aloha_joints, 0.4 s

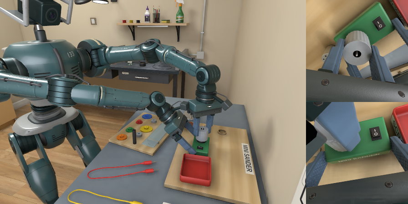R joints 87 -23 -112 41 -118 45 -117, 619 213 40, 67 27 -69, 37 -93 1, 103. L joints 102 18 -122 41 119 -80 168, 635 236 83, 1 -1 -100, -49 -87 0, 41. Torso joints 323. Base. Camera 904 -366 469, -59 71 -39, 77 64 -1
[1.777, 0.319, -2.130, 0.719, 2.082, -1.403, 2.934, 0.37, 1.524, -0.402, -1.956, 0.711, -2.054, 0.778, -2.040, 0.94, 0.323, 0.000, 0.000, 0.000]

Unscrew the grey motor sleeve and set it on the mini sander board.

[1.807, 0.309, -2.137, 0.696, 2.107, -1.442, 2.921, 0.28, 1.513, -0.409, -1.959, 0.696, -2.051, 0.775, -2.048, 0.85, 0.323, 0.000, 0.000, 0.000]
